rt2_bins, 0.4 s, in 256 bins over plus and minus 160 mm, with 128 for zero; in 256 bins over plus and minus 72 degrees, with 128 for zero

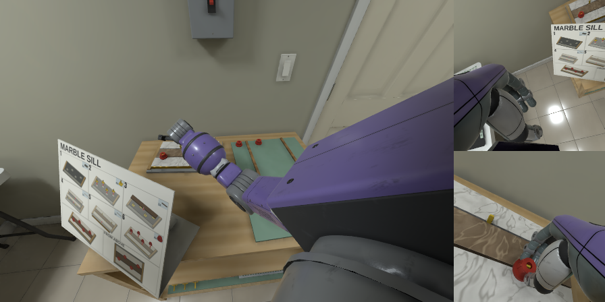R 596 -365 45, 0 0 -100, 52 -85 0, 12, tips 7 34 122, 25 60 124, 6 62 125, -10 43 56. L 558 292 503, -37 21 -91, -79 44 42, 30, tips 15 -24 125, 23 -69 125, 6 -69 125, -10 -40 66. Base. Head -49 41. Camera 129 -63 534, 50 -56 -66, -75 -66 0

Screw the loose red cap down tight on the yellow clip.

0 128 128 128 128 128 120 254 131 129 127 128 127 128 128 127 128 128 128 128 128 128 128 128 128 128 176 128 128 128 128 128 128 128 128 128 128 128 128 128 128 128 128 128
